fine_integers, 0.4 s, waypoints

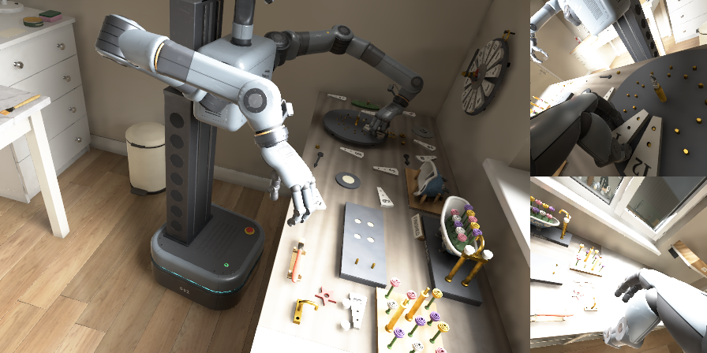R 420 -506 1035, 0 -1 -100, 94 -35 0, 57, tips 17 10 123, 27 83 125, 6 84 125, -16 84 121. L 538 403 808, 1 0 -100, 49 87 0, 32, tips 17 -21 124, 26 -70 124, 6 -70 125, -14 -43 56. Base. Camera 534 -1080 1530, -23 77 -60, 91 39 15
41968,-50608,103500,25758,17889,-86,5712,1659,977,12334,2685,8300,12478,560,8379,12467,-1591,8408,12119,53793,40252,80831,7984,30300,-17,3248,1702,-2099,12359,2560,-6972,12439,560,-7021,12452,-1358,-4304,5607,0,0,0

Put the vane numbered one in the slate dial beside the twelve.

41970,-50628,103488,25759,17890,-85,5725,1725,1033,12372,2675,8303,12475,560,8388,12471,-1637,8415,12118,53805,40257,80846,7983,30298,-14,3888,1695,-1780,12373,2571,-7392,12448,560,-7457,12472,-1336,-4236,5652,3,0,-5
